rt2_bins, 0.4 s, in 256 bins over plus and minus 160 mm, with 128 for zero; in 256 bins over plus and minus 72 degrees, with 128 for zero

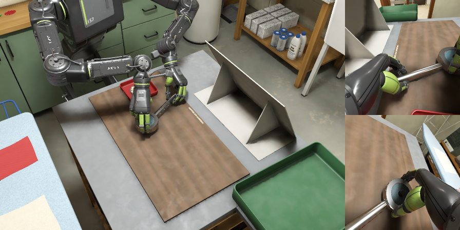R 577 -175 48, 0 0 -100, 65 -76 0, 86, tips 12 -6 125, 25 95 126, 6 96 126, -10 42 56, -22 41 51. L 549 -8 28, 7 -50 -86, -99 -15 0, 17, tips 15 -32 124, 23 -63 125, 6 -64 125, -10 -43 56, -22 -42 51. Base. Camera 1243 -719 1001, -47 49 -73, 72 69 0

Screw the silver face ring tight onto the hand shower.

0 128 129 128 128 128 94 65 132 128 128 128 129 127 128 128 128 128 129 128 128 128 128 128 128 128 128 128 128 251 128 128 128 128 128 128 128 128 128 128 128 128 128 128 128 128 128 128
